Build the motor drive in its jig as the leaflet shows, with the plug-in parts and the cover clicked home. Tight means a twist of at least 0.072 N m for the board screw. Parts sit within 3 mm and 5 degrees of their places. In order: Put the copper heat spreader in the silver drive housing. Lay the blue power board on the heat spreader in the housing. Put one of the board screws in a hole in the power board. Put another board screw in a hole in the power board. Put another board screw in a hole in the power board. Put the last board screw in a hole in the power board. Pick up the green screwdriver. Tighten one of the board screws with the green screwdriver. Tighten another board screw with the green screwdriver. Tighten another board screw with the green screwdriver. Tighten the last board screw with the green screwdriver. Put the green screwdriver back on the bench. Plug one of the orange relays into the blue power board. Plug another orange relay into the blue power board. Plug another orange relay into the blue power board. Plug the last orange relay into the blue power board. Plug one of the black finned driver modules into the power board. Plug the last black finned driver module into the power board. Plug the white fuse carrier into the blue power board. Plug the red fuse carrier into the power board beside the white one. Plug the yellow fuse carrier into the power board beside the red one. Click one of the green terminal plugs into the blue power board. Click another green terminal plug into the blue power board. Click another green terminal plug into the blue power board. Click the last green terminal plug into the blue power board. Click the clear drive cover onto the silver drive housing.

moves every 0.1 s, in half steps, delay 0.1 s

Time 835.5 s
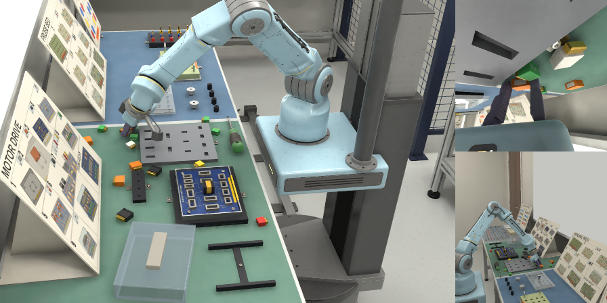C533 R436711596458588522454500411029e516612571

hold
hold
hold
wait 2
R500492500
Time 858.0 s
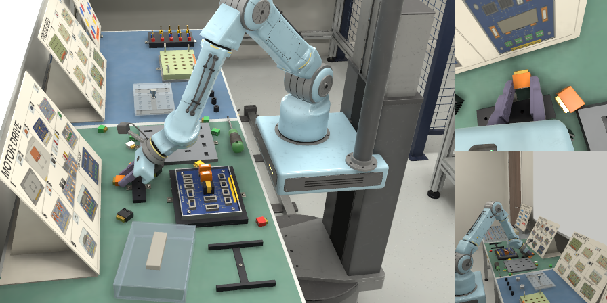C533 R441711544425566494492500600027e516609574

R502470499
R502458499499502498500
R510462498501508491500
R517472493501514487500e520482507
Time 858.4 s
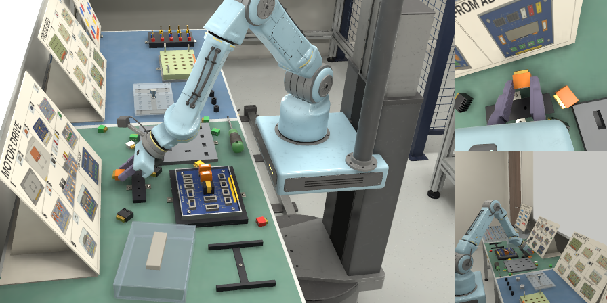C533 R442705544426566494493500600027e519606576

R522480491500516485500e506486515
R528486490500522478500e491490525
R541494483499526470500e474496532
R546500481497530467500e468502528
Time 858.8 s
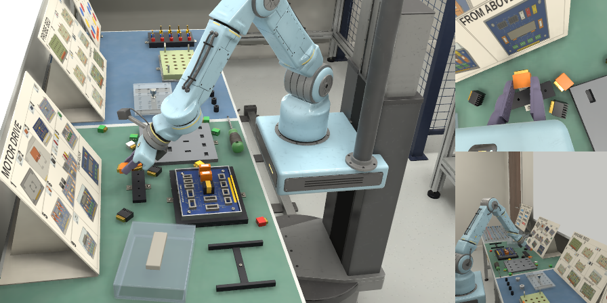C533 R445700542432573502503500600027e521603579

R558500478492538460500
R570500471486546452500
R579498465480552447500
R580498463476554447500
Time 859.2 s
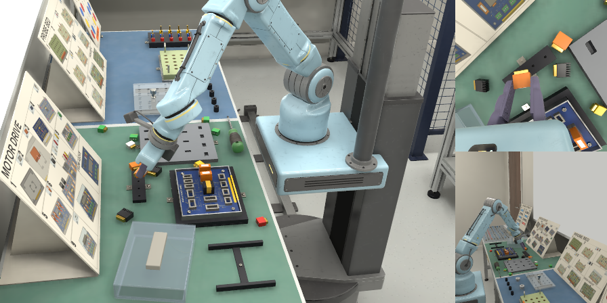C533 R457700537457589512529501596027e515604584

R580496458470554449500
R577496457466554454500
R576494458461554458500
R573492457459552463500
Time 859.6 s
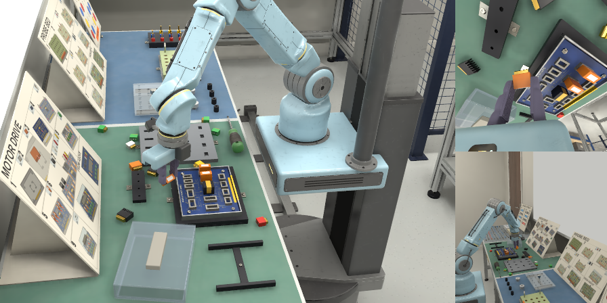C533 R476699527500600498568501574027e510605588

R572492455454554467500
R570492456451554470500
R561490460453550476500
R554492463456544483500
